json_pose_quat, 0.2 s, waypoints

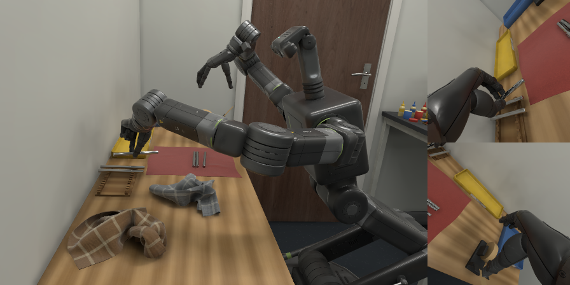R 413 -225 1024, 0 -18 -98, 100 0 0, 96, tips 15 -12 123, 21 106 124, 4 106 125, -13 107 122, -28 104 102. L 670 116 873, 26 -16 -95, -22 95 -22, 5, tips 15 -38 124, 24 -58 126, 6 -58 125, -11 -42 56, -22 -42 51. Base. Camera 539 1079 1231, -10 -94 -32, -100 8 6
{"right": {"position": [0.413, -0.225, 1.024], "rotation": [0.063, 0.704, 0.704, -0.061], "gripper": 0.096, "thumb": [0.015, -0.012, 0.123], "index": [0.021, 0.106, 0.124], "middle": [0.004, 0.106, 0.125], "ring": [-0.013, 0.107, 0.122], "little": [-0.028, 0.104, 0.102]}, "left": {"position": [0.670, 0.116, 0.873], "rotation": [0.119, -0.124, 0.980, -0.097], "gripper": 0.005, "thumb": [0.015, -0.038, 0.124], "index": [0.024, -0.058, 0.126], "middle": [0.006, -0.058, 0.125], "ring": [-0.011, -0.042, 0.056], "little": [-0.022, -0.042, 0.051]}, "base": [0.000, 0.000, 0.000]}

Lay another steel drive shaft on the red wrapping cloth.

{"left": {"position": [0.653, 0.096, 0.875], "rotation": [0.121, -0.192, 0.970, -0.084], "gripper": 0.000, "thumb": [0.017, -0.054, 0.118], "index": [0.022, -0.050, 0.123], "middle": [0.006, -0.050, 0.121], "ring": [-0.011, -0.043, 0.056], "little": [-0.021, -0.041, 0.051]}}
